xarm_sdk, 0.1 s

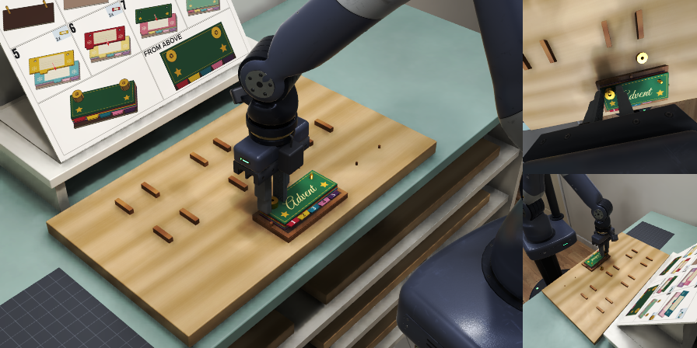R 393 203 67, 1 0 -100, 25 -97 0, 25. Camera -330 701 843, 64 -43 -64, -57 -82 -2
arm.set_servo_cartesian([392.8, 203.1, 66.6, 179.8, -0.6, 14.6])
arm.set_gripper_position(193)

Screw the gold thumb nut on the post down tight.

arm.set_servo_cartesian([392.7, 202.7, 67.0, 179.8, -0.5, 20.6])
